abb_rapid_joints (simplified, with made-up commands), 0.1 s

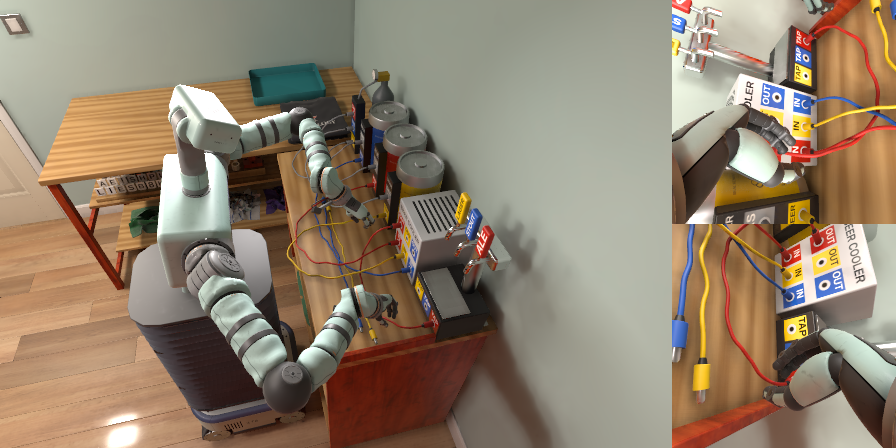R joints 51 84 -60 123 57 -50 34, 485 -286 92, 26 -26 -93, 73 69 1, 20, tips 13 23 104, 20 56 105, 5 56 105. L joints 90 43 -75 116 73 -91 75, 488 15 177, 26 25 -93, -72 69 -1, 21, tips 13 -23 104, 20 -56 105, 5 -56 105. Torso joints 236. Base. Camera 212 -847 1114, 15 67 -72, 97 -23 -1
T_ROB_R: MoveAbsJ [51.2,83.8,-59.8,123.0,57.5,-49.8,34.3], v10, fine, tool0;
T_ROB_R: g_MoveTo 20.4;
T_ROB_R: Set_thumb [12.9,22.7,104.5];
T_ROB_R: Set_index [19.8,55.6,104.9];
T_ROB_R: Set_middle [5.3,55.6,105.2];
T_ROB_L: MoveAbsJ [89.9,43.0,-75.2,116.5,73.2,-90.6,74.7], v10, fine, tool0;
T_ROB_L: g_MoveTo 20.6;
T_ROB_L: Set_thumb [12.6,-22.6,104.4];
T_ROB_L: Set_index [20.0,-55.7,105.3];
T_ROB_L: Set_middle [5.4,-55.8,105.2];
Set_torso [236.0];
Set_base [0.0,0.0,0.0];

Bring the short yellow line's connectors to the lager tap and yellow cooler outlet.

T_ROB_R: MoveAbsJ [48.4,81.2,-57.1,128.4,51.5,-65.9,58.2], v300, fine, tool0;
T_ROB_R: g_MoveTo 20.6;
T_ROB_R: Set_thumb [13.0,22.5,104.4];
T_ROB_R: Set_index [19.9,56.0,104.3];
T_ROB_R: Set_middle [5.3,56.1,104.8];
T_ROB_L: MoveAbsJ [93.5,39.2,-78.5,118.0,78.3,-104.4,97.3], v200, fine, tool0;
T_ROB_L: g_MoveTo 20.4;
T_ROB_L: Set_thumb [12.7,-22.7,104.4];
T_ROB_L: Set_middle [5.8,-56.0,105.2];
